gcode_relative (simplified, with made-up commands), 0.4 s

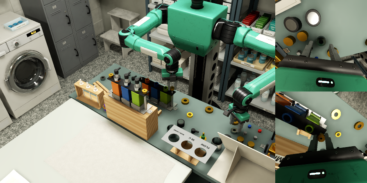R 532 145 154, -1 1 -100, -64 77 2, 23. L 498 521 48, 1 0 -100, -50 -87 0, 52. Base. Camera 1535 810 1162, -56 -52 -65, -64 77 -7

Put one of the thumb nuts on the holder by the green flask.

T1 G91 G1 X-0.6 Y0.1 Z-9.2 A0.0 B0.0 C0.0 S17.4
